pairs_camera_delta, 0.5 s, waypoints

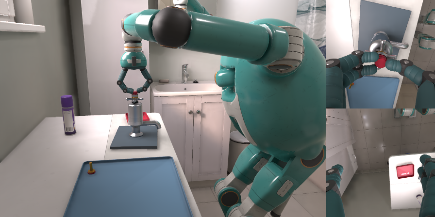R 82 -311 1249, 0 96 28, 9 27 -96, 126, tips 0 -75 146, 12 74 147, -12 74 147. L -102 -55 922, 0 96 28, 99 -4 14, 10, tips 0 16 129, 12 -11 131, -12 -12 131. Base. Camera 374, 0 -96 -28

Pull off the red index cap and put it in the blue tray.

R: position x=+0 y=+0 z=+0 | L: position x=+1 y=-11 z=-3 grip=-10 thumb thumb_x=+0 thumb_y=-15 thumb_z=-9 index index_x=+0 index_y=+12 index_z=-8 middle middle_x=+0 middle_y=+13 middle_z=-7 | base forward=+0 left=+0 turn_left=+0.0
